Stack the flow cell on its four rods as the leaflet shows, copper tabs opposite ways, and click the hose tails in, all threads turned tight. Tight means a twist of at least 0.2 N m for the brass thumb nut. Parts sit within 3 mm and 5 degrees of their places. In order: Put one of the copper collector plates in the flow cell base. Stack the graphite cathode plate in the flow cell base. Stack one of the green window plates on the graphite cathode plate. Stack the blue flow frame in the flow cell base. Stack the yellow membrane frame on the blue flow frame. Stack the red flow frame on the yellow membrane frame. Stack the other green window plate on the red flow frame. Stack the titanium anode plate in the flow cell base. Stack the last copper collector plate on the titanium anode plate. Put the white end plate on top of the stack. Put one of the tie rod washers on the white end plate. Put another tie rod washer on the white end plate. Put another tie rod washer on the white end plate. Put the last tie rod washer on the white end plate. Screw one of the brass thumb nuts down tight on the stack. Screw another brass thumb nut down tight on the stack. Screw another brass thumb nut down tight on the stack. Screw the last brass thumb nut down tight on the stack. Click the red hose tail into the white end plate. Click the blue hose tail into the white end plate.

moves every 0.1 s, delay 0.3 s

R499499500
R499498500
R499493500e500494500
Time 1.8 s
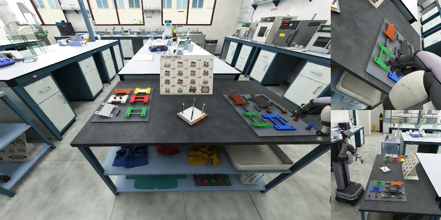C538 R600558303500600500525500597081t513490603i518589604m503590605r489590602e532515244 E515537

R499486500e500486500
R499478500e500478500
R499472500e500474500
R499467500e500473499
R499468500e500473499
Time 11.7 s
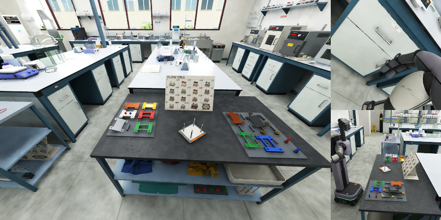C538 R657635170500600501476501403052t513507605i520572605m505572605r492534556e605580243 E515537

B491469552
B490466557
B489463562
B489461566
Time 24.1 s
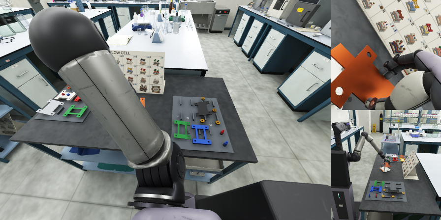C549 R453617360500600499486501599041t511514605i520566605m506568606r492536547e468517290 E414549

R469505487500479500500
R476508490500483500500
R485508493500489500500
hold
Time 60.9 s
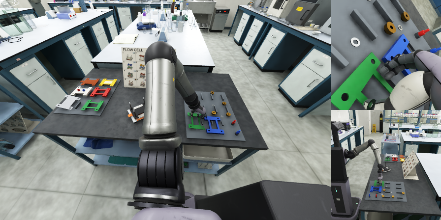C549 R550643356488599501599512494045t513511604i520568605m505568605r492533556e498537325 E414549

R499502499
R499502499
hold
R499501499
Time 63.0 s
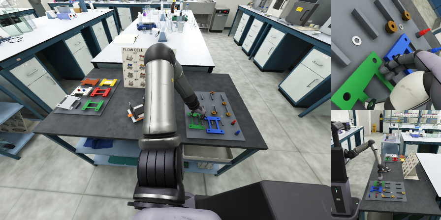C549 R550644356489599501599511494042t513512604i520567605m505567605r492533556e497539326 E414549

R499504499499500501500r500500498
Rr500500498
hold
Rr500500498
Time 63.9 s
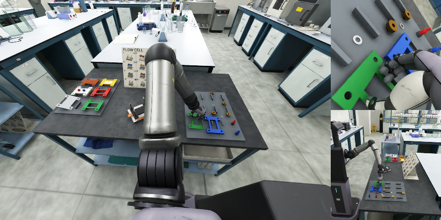C549 R550644357488599501599512494037t513514605i520567605m505560604r492534550e498539326 E414549

hold
Rr500501499
R499499499
hold
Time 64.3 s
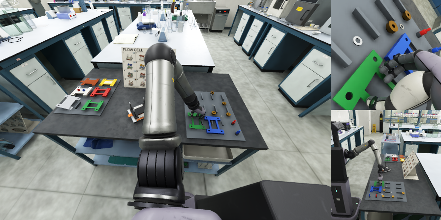C549 R550644356488599501599512494036t512516604i520568605m505560604r492535548e497539325 E414549

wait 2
Rr500501500
Rt502507499i499493500m500502501r500500501
Rt501500500i499496500m500505501r500499504
Rt501495500i499499500m500508501r500498506
Rt501494500r500499505
Rt501493500m500506501r500500505
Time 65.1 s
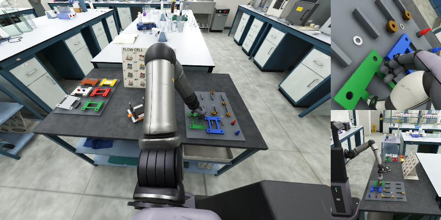C549 R550644356488599501599512494035t512517604i521569605m505560604r492536547e497539325 E414549

Rt500497500r500500503
Rm500504501
hold
R500501499
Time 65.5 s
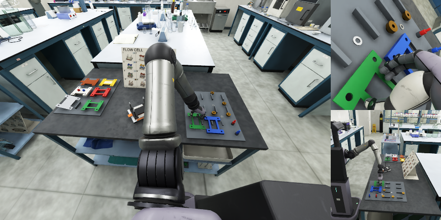C549 R550644356488599501599512494043t513511604i520568605m505567604r492534553e497538325 E414549

R499501498m500503501
R500499498
R500497498
Rm500503501
hold
Rm500499500
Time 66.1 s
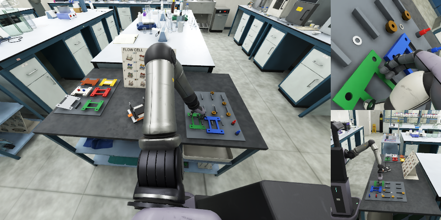C549 R550644356488599501599512494046t513510604i520568605m505569605r492534555e497538325 E414549

Rm500498499
Rm500497499
R499499499
R499498499500499500500m500499500
R500497499500496500500
R501496500500495500500
R501497500500496500500
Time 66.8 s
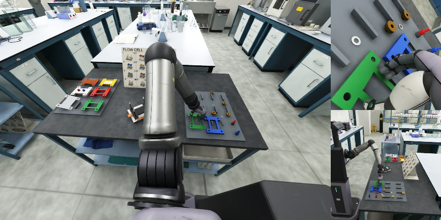C549 R550644356488599501599512494045t513510604i520568605m505568605r492534555e497538325 E414549

hold
hold
hold
R499501499
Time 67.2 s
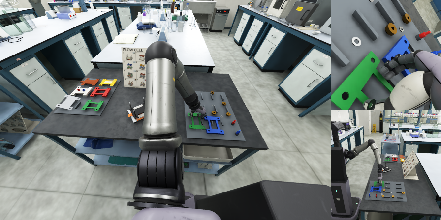C549 R550643356488599500599512498045t513510604i520568605m505568605r492534555e498537324 E414549

R499502499
R499503499
R499503499
R499502499
R499502499
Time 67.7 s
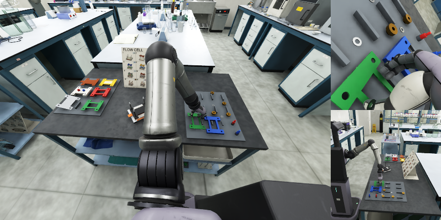C549 R550643356488599500599512499045t513510604i520568605m505568605r492534555e498537324 E414549

hold
hold
hold
R499502499
R499503499
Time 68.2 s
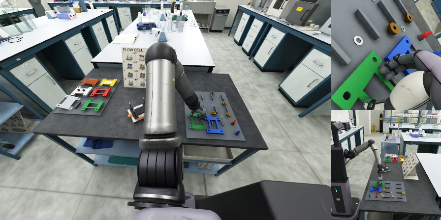C549 R550644356488599500599512499045t513510604i520568605m505568605r492534555e498538325 E414549

Rm500501501
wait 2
R498504499t500503500i500499500m500500501
Rt500509499i500496500m500497500r500500499
Rt501514498i500493499m500494499r500500497
Rt501515498i500492499m500493499
R498504499t501514498
Rm500497500r500500498
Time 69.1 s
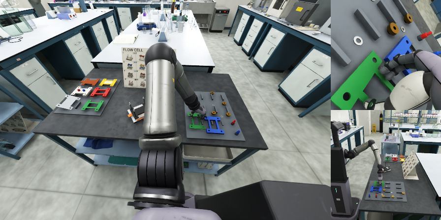C549 R550644356489599500599511499042t513512604i520567605m505567604r492534555e498539326 E414549

Rr500500498
R499504499500499500500r500500498
hold
Rr500500498
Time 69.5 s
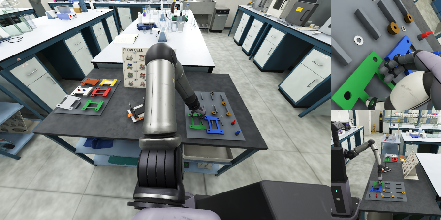C549 R550644357489599500599511498037t512514604i520567605m505560603r492534552e498539326 E414549

hold
hold
R499499499r500501498
R499494499
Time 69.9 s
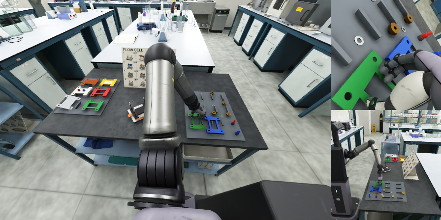C549 R550645357489599501599511499037t512515604i520567605m505560604r492534549e497539326 E414549

R499490499
R499486499
R498484499
R496484499
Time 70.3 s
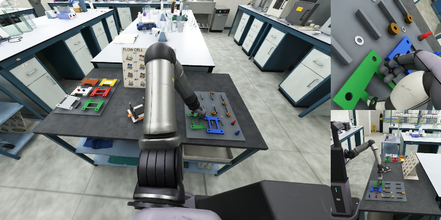C549 R550644356489599500599511499036t512516604i521568605m505560604r492535547e497538325 E414549

R493484501500497500500t501509498i499492499m500495500r499501500
R489484502500493500500t501507499m500494500
R486486503500490500500t499497502i500498501m500498502r500498508
R489491502500492500500t499496502i501499501m500498501
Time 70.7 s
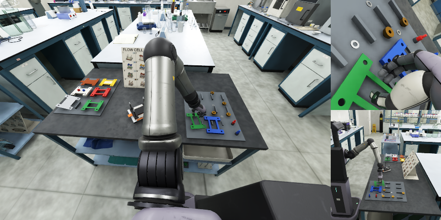C549 R549639356489599500599511499021t513526602i520560604m505560604r492535547e497535323 E414549

Rt499497502i501499501m500497501
Rt500501501i500496500m500496500r500500503
Ri500496500m500496500
Rt500503500i500496500m500495500
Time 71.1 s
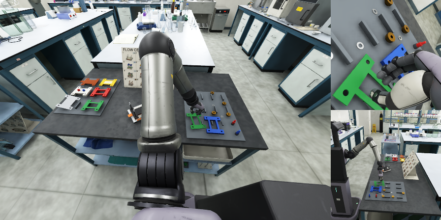C549 R546635357489599499599511508017t513526604i520556605m505556605r492533554e496531320 E414549

Rt500504500i500496500
Ri500496500m500495500
Rt500504500i500495500m500495500
Rt500504500i500495500m500495500
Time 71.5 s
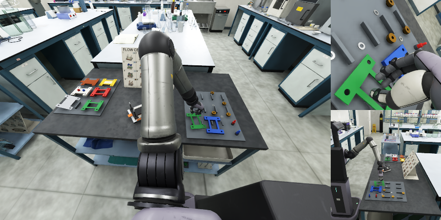C549 R546635357489599499599512509010t513528604i520552605m505550605r492534555e495530319 E414549

Rt500504500i500495500m500495500
R500500499t499497500i500501500m500505500
R506506496500498500500t499486500i500514500m500515500
R513513494500495500500t500478500i501521500m500521500
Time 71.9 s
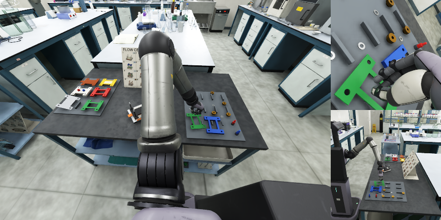C549 R546635357489599499599512509000t513533604i520546605m505545605r492534555e495530319 E414549

R513519494500495500500t500480500i500519500m500519500
R509521495i500512500m500512500
R503516497
Rt500498500
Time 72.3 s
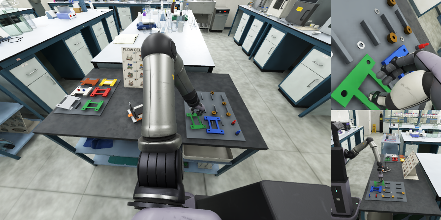C549 R548638356488599499599512512028t513519605i521560606m505559605r492534555e497531320 E414549

hold
hold
hold
R499501500500500501500
